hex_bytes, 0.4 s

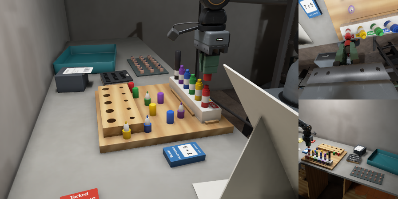R 159 204 645, 0 100 0, -22 0 98, 13. Base. Camera 386, -1 42 91, 100 2 0

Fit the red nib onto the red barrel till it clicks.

8037FF92D800800800FFF800800800
